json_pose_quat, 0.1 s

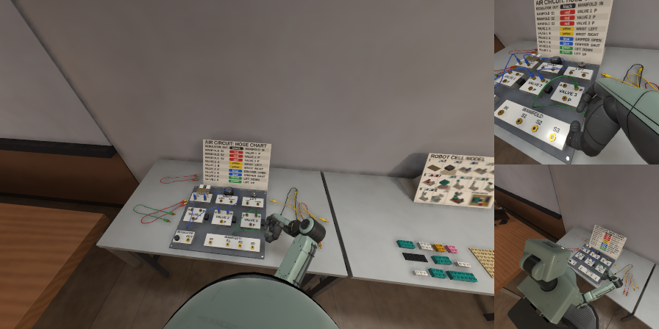R 469 -62 93, -23 58 -78, 96 2 -27, 11, tips 22 35 129, 24 78 131, 8 53 89, -13 49 79. Base. Head 3 44. Camera 113 4 889, 72 4 -70, 5 -100 0
{"arm": {"position": [0.469, -0.062, 0.093], "rotation": [0.309, -0.688, -0.645, -0.121], "gripper": 0.011, "thumb": [0.022, 0.035, 0.129], "index": [0.024, 0.078, 0.131], "middle": [0.008, 0.053, 0.089], "ring": [-0.013, 0.049, 0.079]}, "base": [0.000, 0.000, 0.000], "head": [0.053, 0.769]}

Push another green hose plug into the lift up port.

{"arm": {"position": [0.474, -0.067, 0.091], "rotation": [0.253, -0.714, -0.647, -0.084], "gripper": 0.010}}
